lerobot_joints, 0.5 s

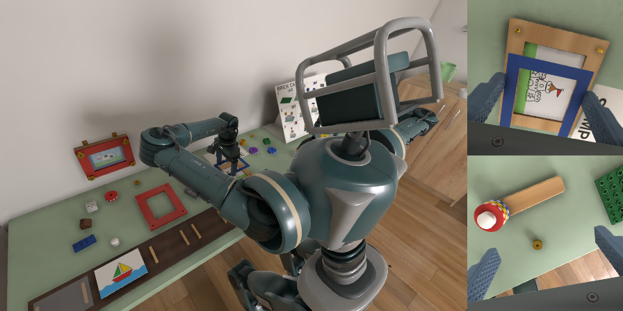R joints 92 96 -83 127 -85 97 -131, 302 -399 136, 0 0 -100, -29 -96 0, 110. L joints 102 26 -106 105 -82 78 -13, 420 70 87, -1 1 -100, 100 2 -1, 90. Torso joints 269. Base. Camera -154 478 726, 61 -47 -64, -58 -81 5
{"right_j1.pos": 92.0, "right_j2.pos": 95.7, "right_j3.pos": -83.3, "right_j4.pos": 127.3, "right_j5.pos": -84.7, "right_j6.pos": 96.8, "right_j7.pos": -131.0, "right_grip.pos": 100, "left_j1.pos": 102.0, "left_j2.pos": 26.3, "left_j3.pos": -105.8, "left_j4.pos": 104.7, "left_j5.pos": -81.5, "left_j6.pos": 77.9, "left_j7.pos": -13.1, "left_grip.pos": 81, "t1.pos": 268.7, "forward.pos": 0.0, "left.pos": 0.0, "turn_left.pos": 0.0}

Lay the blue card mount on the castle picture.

{"right_j1.pos": 92.0, "right_j2.pos": 95.7, "right_j3.pos": -83.3, "right_j4.pos": 127.2, "right_j5.pos": -84.7, "right_j6.pos": 96.8, "right_j7.pos": -131.0, "right_grip.pos": 100, "left_j1.pos": 98.2, "left_j2.pos": 23.0, "left_j3.pos": -107.4, "left_j4.pos": 101.1, "left_j5.pos": -84.9, "left_j6.pos": 74.9, "left_j7.pos": -12.6, "left_grip.pos": 80, "t1.pos": 268.7, "forward.pos": -0.3, "left.pos": 0.0, "turn_left.pos": 0.0}
